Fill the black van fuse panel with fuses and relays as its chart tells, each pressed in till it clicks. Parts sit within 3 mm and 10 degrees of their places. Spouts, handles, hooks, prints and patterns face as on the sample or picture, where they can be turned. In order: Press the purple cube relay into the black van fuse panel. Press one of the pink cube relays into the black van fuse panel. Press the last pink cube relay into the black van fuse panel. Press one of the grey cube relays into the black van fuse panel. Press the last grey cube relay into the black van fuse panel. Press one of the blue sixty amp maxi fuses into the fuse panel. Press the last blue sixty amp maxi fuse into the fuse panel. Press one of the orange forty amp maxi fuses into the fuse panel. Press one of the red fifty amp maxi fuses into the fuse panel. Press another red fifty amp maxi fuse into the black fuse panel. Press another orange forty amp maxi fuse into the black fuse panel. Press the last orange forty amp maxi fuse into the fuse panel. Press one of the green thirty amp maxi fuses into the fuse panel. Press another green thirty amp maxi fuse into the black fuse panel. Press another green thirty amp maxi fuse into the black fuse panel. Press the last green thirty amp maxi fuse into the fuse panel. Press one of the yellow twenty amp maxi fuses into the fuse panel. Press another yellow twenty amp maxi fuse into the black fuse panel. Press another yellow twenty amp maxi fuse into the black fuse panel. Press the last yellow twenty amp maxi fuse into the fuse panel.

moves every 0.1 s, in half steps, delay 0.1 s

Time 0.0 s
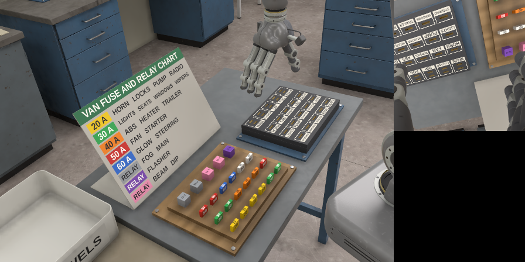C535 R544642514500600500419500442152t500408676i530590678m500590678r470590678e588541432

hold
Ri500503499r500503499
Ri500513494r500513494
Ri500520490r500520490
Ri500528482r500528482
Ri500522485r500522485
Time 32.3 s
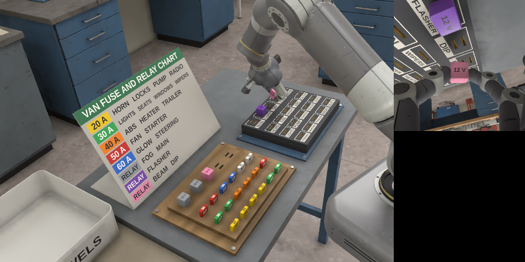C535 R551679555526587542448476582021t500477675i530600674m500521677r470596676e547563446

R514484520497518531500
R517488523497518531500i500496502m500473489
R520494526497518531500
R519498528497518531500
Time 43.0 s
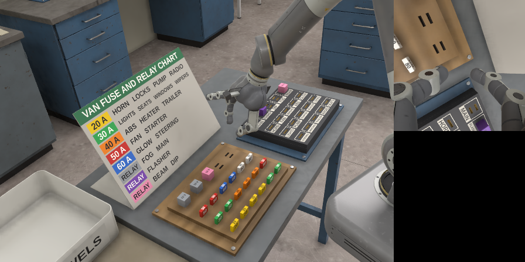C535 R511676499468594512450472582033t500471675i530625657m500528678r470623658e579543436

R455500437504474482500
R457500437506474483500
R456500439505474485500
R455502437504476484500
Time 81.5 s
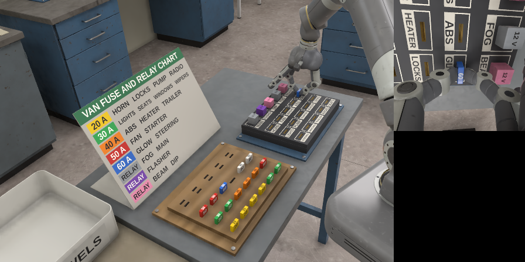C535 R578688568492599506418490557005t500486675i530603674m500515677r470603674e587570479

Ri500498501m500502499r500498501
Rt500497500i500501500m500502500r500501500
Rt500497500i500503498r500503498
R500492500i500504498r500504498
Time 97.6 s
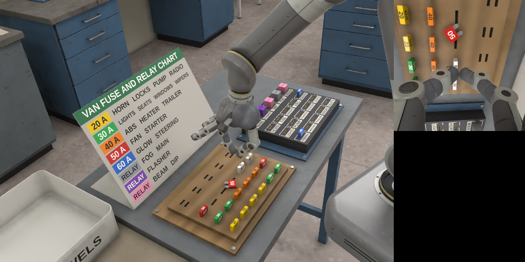C535 R511675469492599505418490557006t500484676i530622660m500513678r470625657e577540422

R500500466
R499500457m500503500
R499500451
R498502446
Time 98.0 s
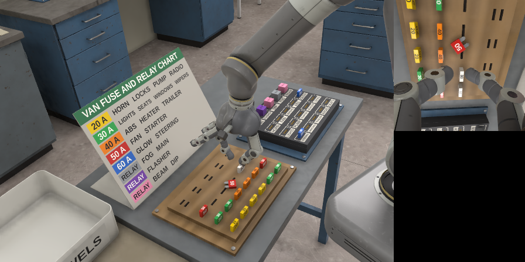C535 R511675460492599506418490557017t500478676i530622659m500519678r470625657e579539419

R498508446
R500518449
R499530461
R499540474
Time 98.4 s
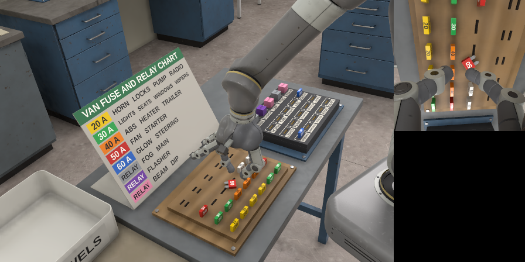C535 R511679449492599506418490557018t500478676i530622659m500520678r470625657e579539416

R498542487
R499540496
R500534500
R502530501
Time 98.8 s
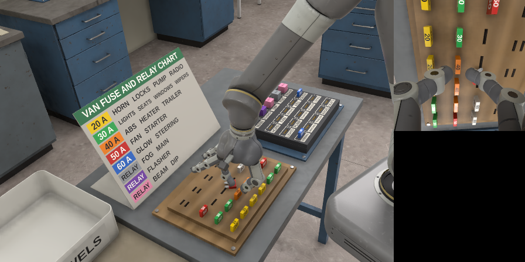C535 R510688447492600505418490557018t500478676i530622659m500520678r470625657e572541419

R500524500
R500518500502500501500
R500512500
R502508501
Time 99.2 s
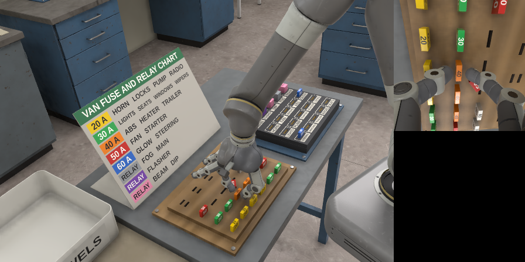C535 R510692447492599506418490557018t500478676i530622659m500520678r470625657e569542420

R500504500
hold
hold
hold
Rt500505500i500503497m500496500
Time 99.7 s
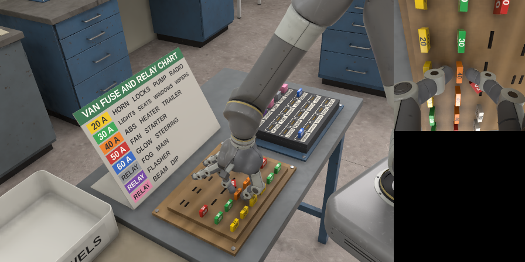C535 R510692447492599506418490557018t500478676i530622659m500520678r470625657e568543421

Rt500506500m500495500
Rm500495500
Rt500506500i500503497m500495500
Rt500506500m500495500
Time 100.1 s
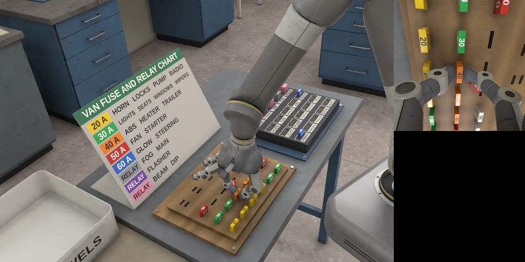C535 R510692447492599506418490557008t500484676i530621660m500515678r470625657e568543421

Rt500503500m500498500
Rt500513494i500502498m500480490r500497503
Rt500525486i500499501m500461476r500493506
R500498500t500535478i500495504m500449463
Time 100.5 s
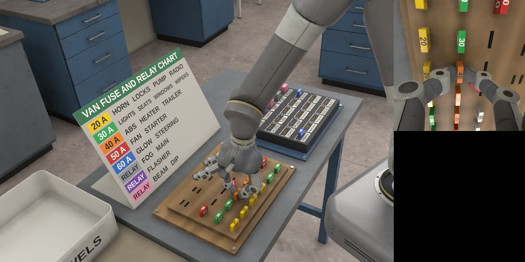C535 R510692447492599506418490557003t500487676i530620661m500513678r470623659e568543421

R500486500t500533479i500493506r500492506
R501468503t500533480i500492506r500492506
R504444506i500493505r500492506
R512426513i500495503r500492505
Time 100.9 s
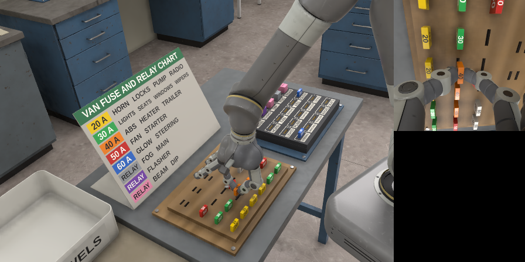C535 R511685448491599506418489557001t500488675i530610669m500513677r470613666e574540418

R531432537r500492505
R552452562i500501499r500492505
R564478576r500492505
R569494580r500492504
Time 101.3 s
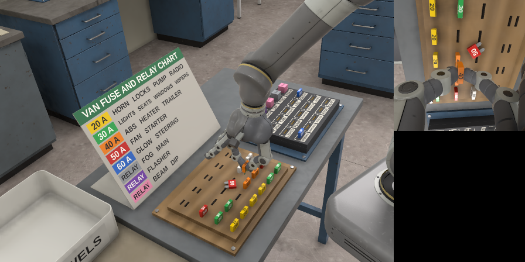C535 R521674459491599506418489557001t500488675i530603673m500513677r470604672e586537415

R571500581
R570502583
R570502583r500496502
R569500580
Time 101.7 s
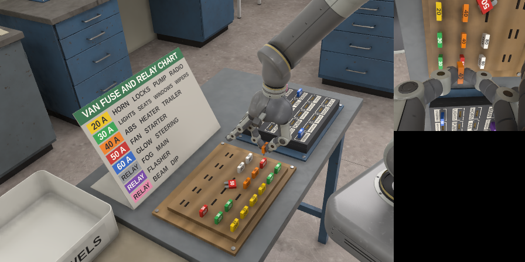C535 R537674478491599506418489557001t500488675i530603673m500513677r470598675e589537419

R569500580
R568500582
R571500581
R569500580
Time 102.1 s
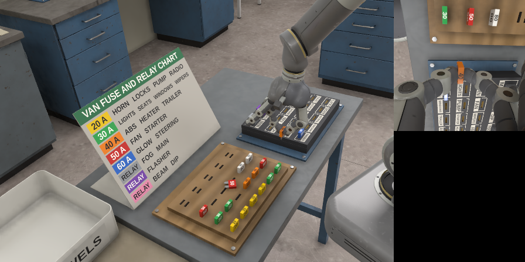C535 R552674495491599506418490557001t500488675i530603673m500513677r470595676e588539425

R569500580
R570500583
R570500583
R569500580
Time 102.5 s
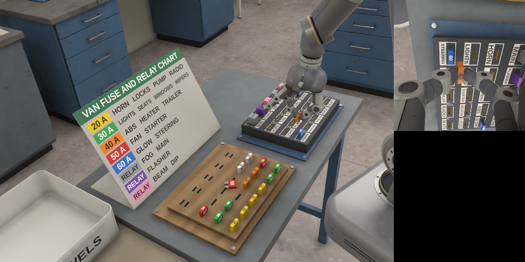C535 R568674514491599506418490557001t500488675i530603673m500513677r470595676e588541436

R566504577
R559510571
R542526549
R524540528
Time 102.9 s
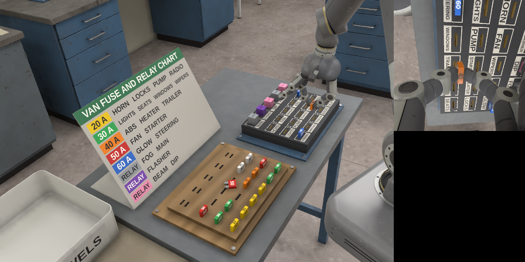C535 R581677528491599505418490557001t500488675i530603673m500513677r470595676e588546448

R509538512
R501526503
hold
R501502498
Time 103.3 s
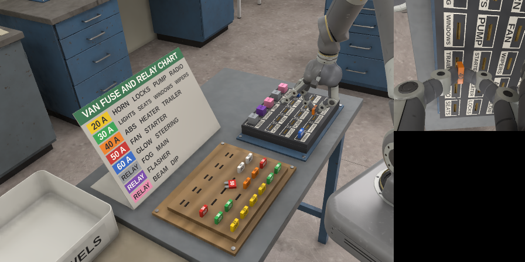C535 R582683530491599506418490557001t500488675i530603673m500513677r470595676e588548452

hold
hold
R501506498
R501512498
R501518498
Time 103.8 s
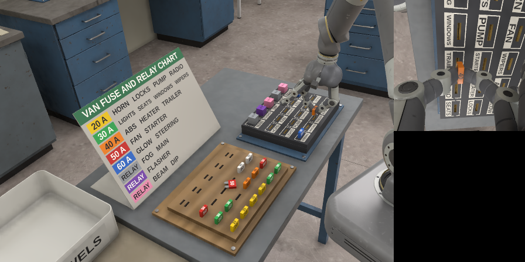C535 R582684529492599506418490557001t500488675i530603673m500513677r470595676e588549453

R501520498
R500524500
R500530500e489512517
R499534497
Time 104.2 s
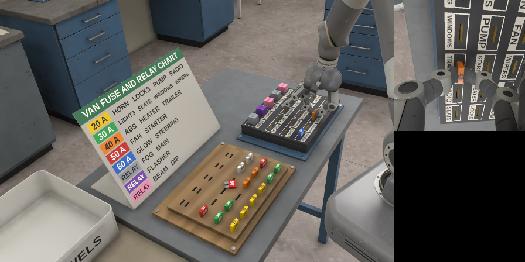C535 R582688530491599507418489557001t500489675i530603673m500513677r470595676e587550455

R499538497
R498538499
R498534499
R498520499
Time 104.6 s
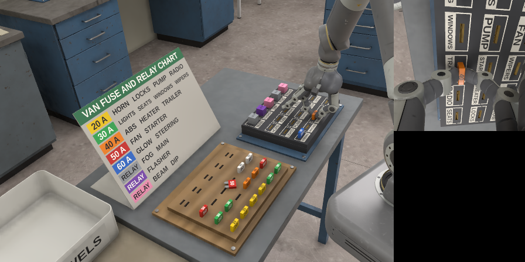C535 R583689529491599507419488557001t500489674i530603673m500514676r470595676e587550455

R498506499
R498500499
R498496499
hold
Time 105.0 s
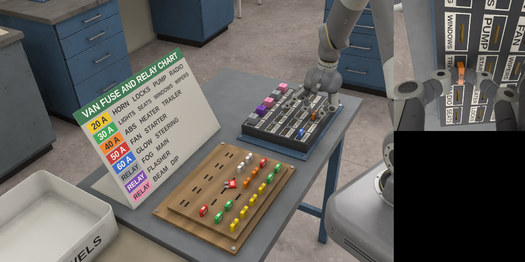C535 R583688529491599506419489557001t500489674i530603673m500513677r470595676e587550455

hold
Rt500525486i500504498m500460476
Rt500509496i500501499m500485494
Rt500499500i500501500m500501500
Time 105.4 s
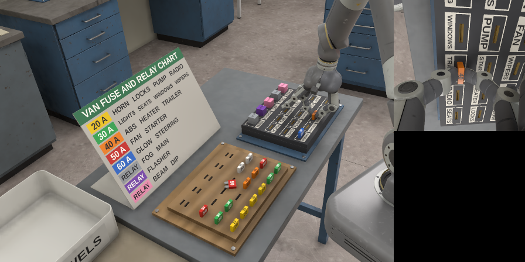C535 R582688529492599506418490557002t500488675i530605672m500513677r470595676e587550455

Rt500498500i500499501m500502500
Rt500497500i500496503m500503500
Rt500497499m500503499
Rt500496500i500502499m500503500r500504498
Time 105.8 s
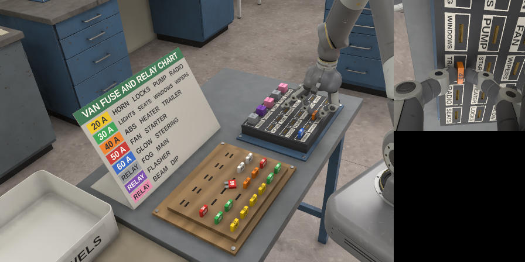C535 R582688529492599506418490557009t500484675i530601674m500517677r470595676e587550454

Rt500496500m500501500
R500498500i500509494m500501501r500514492
R500486500t500497501i500512492r500517490
R500470500t500497501i500516488m500501501r500516490
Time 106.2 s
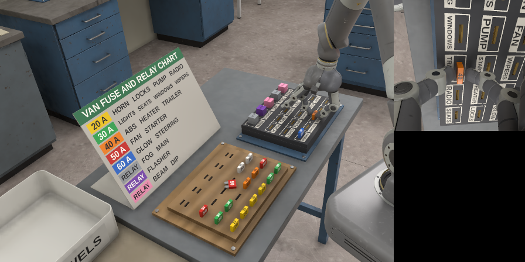C535 R582687529492599506418490557014t500481675i530605672m500518678r470606670e587550454

R497448497i500514490m500501500r500515490
R491434490i500508494r500512491
R478446479i500505496r500509493
R469470469i500505496r500504496
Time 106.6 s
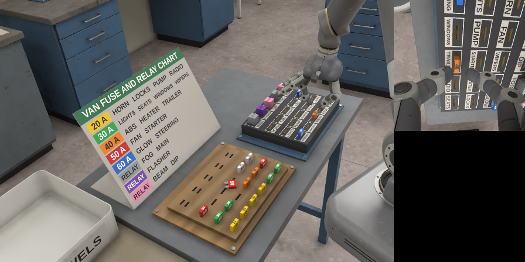C535 R580675527491599507418489557017t500479676i530618663m500519678r470622659e588545445

R472490473i500505496
R479498482i500505496r500502498
R491500490i500505496r500505496
Rr500505496
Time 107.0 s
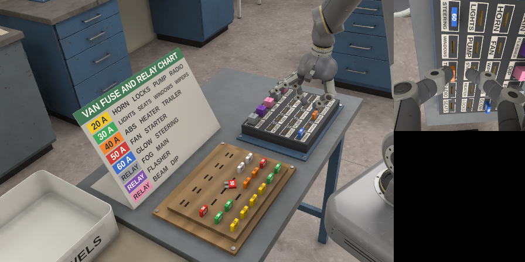C535 R575673522492599506418489557017t500479676i530622659m500519678r470622660e588543441

hold
Ri500502498r500500499
Rt500499500m500501500
Rt500489504m500510504r500502498
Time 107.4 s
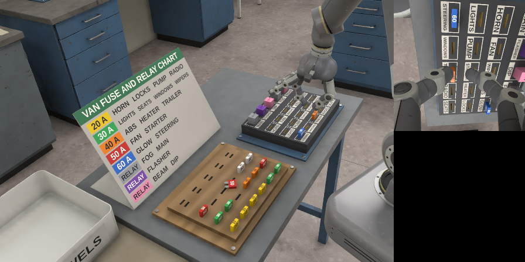C535 R575673522492599506418490557017t500479676i530623659m500519678r470621660e588543441

Rt500466508m500533507
Rt500443504m500555503
Rt500443499m500560497
Rt500454493m500543493
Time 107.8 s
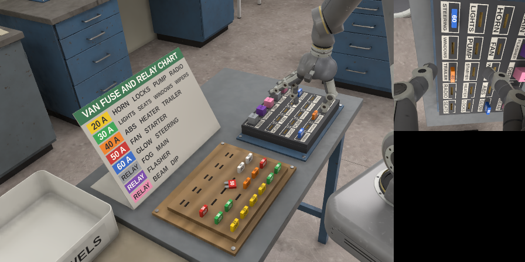C535 R575673522492599506418490557111t500433683i530623659m500568684r470623659e588543441

hold
Rt500486495
Rt500494497
Rt500502499i500502498m500496500r500502498
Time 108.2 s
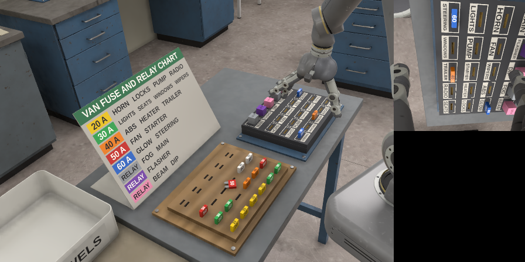C535 R575673522492599506418490557152t500408677i530623659m500590678r470623659e588543441

R497500497500502500500t500511499m500488500
R494500494500504500500m500488500
R487500489498506499500t500510499m500489499
R484500486498510499500t500508499m500489499
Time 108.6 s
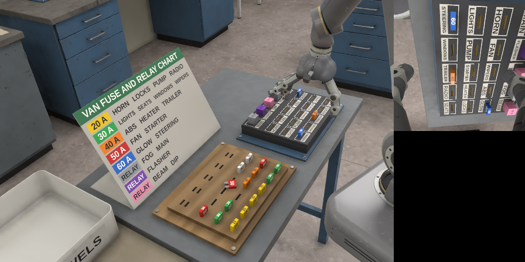C535 R574673521492600506420490559134t500419676i530622660m500577678r470622659e587543440

R478500479500512500500t500508500m500488500
R472498473500512500500t500507500m500487500
R467498469498512499500t500507500m500487500
R464500465498512499500t500507500m500488500
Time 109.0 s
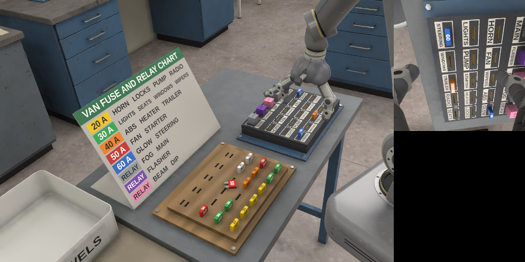C535 R568673516493600506426491567111t500427676i530622660m500562678r470622659e586542436

R462502463498512499500t500508499m500487500
R462500463498512499500t500508499m500487499
R461500462498512499500t500509500m500488495
R460500464498512499500t500509500m500488489
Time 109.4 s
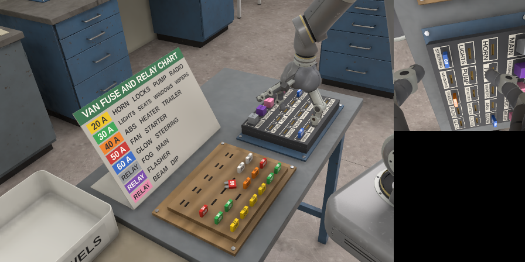C535 R559673507494600506433492574087t500436676i530622660m500547676r470622659e585540431

R461500462498512499500t500510500m500487483
R462500463498512499500t500510500m500489487
R462500463498512499500t500510500m500496493
R462500463497512501500t500512494m500497498
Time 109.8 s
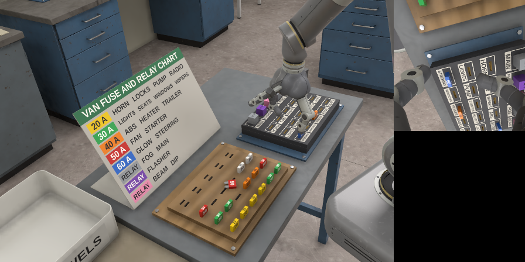C535 R550673499495600505440493580063t500446676i530622660m500533661r470622659e584540428

R461500462497512501500t500512490m500497500
R460498464498512499500t500512486
R462498465498512499500t500513486m500498500
R462500463498512499500t500511495i500501499m500491497r500501499
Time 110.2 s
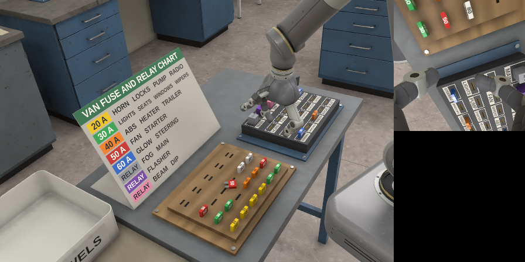C535 R541673491496600504448494585045t500462663i530622660m500530660r470622659e583539425

R461500462498512499500t500497502i500503497m500500499r500503498
R461500462498512499500t500498499m500501500
R462500463500512500500t500498497
R462500463500512500500t500502496
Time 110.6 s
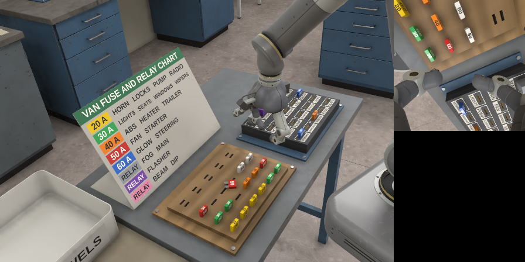C535 R533673483497600504457495590042t500464660i530621660m500529660r470624658e582539422

R461500462498512499500t500503498
R460500464498512499500
R462500465497512501500t500502500
R462500463497512501500i500505496
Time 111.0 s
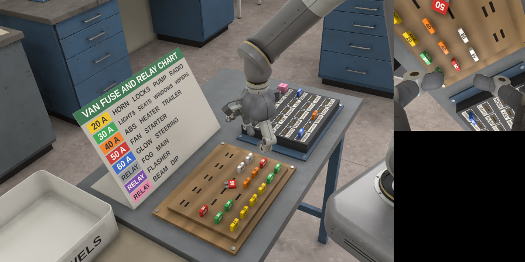C535 R524673475498600503466496594040t500467658i530621660m500530660r470624657e579539421

R462502463498512499500t500501500
R460502464498512499500
R462506465498512499500i500501499
R464510465498512499500
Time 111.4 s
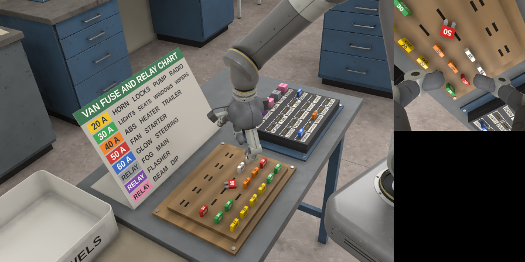C535 R515674467499600502475498597039t500467658i530625656m500530660r470625657e576540420

R467514467498512499500
R472520473499514502500
R478524479499512502500
R486528486498512499500
